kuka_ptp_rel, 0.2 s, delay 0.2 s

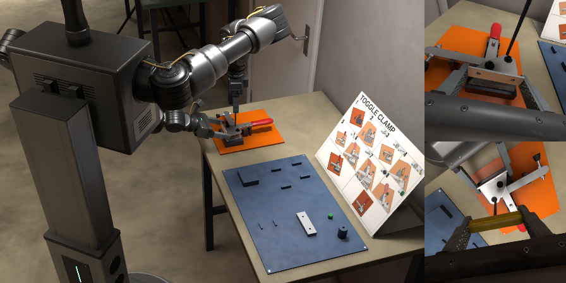R joints 101 28 -125 95 -60 7 -136, 543 -252 1045, 0 0 -100, 92 39 0, 79. L joints 28 -5 -69 68 4 -21 -153, 528 -210 923, 58 -70 -40, -77 -64 0, 85. Torso joints 910. Camera -900 -823 2086, 71 33 -62, 41 -91 -2

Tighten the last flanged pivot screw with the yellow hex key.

R: PTP_REL {A1 0.03, A2 -1.43, A3 -0.12, A4 -0.49, A5 0.30, A6 0.37, A7 -2.82}
R: GRIP(59.7)
L: GRIP(80.0)
